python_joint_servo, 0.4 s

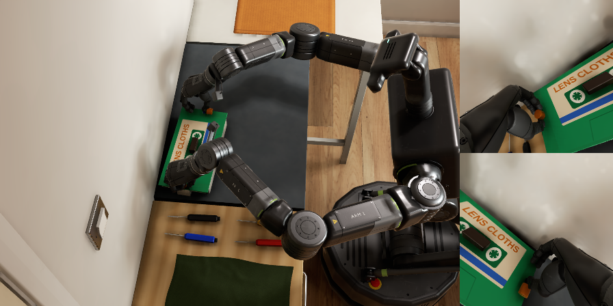R joints 104 20 -68 69 53 -82 44, 729 -108 63, 0 1 -100, 100 0 0, 23, tips 15 24 124, 24 64 125, 6 61 125, -10 41 66, -22 39 60. L joints 116 30 -90 73 69 -70 47, 727 164 57, 0 0 -100, -100 -1 0, 18, tips 15 -31 124, 24 -64 126, 6 -63 125, -10 -40 66, -22 -39 59. Torso joints 102. Base. Camera 463 919 1399, 9 -54 -84, -99 -11 -4
right.servo_j([1.818, 0.354, -1.180, 1.206, 0.927, -1.426, 0.766])
right.gripper.move(0.023)
right.move_thumb(0.015, 0.024, 0.124)
right.move_index(0.024, 0.064, 0.125)
right.move_middle(0.006, 0.061, 0.125)
right.move_ring(-0.010, 0.041, 0.066)
right.move_little(-0.022, 0.039, 0.060)
left.servo_j([2.016, 0.521, -1.562, 1.269, 1.200, -1.216, 0.822])
left.gripper.move(0.018)
left.move_thumb(0.015, -0.031, 0.124)
left.move_index(0.024, -0.064, 0.126)
left.move_middle(0.006, -0.063, 0.125)
left.move_ring(-0.010, -0.040, 0.066)
left.move_little(-0.022, -0.039, 0.059)
torso.move(0.102)
base.move(0.000, 0.000, 0.000)

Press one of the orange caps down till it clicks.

right.servo_j([1.818, 0.353, -1.181, 1.204, 0.924, -1.425, 0.766])
right.gripper.move(0.018)
right.move_thumb(0.015, 0.022, 0.124)
right.move_index(0.024, 0.056, 0.125)
right.move_middle(0.006, 0.053, 0.125)
right.move_ring(-0.010, 0.040, 0.066)
right.move_little(-0.021, 0.039, 0.059)
left.servo_j([2.023, 0.518, -1.558, 1.266, 1.205, -1.225, 0.818])
left.gripper.move(0.013)
left.move_thumb(0.015, -0.036, 0.124)
left.move_ring(-0.010, -0.040, 0.065)
left.move_little(-0.021, -0.039, 0.059)
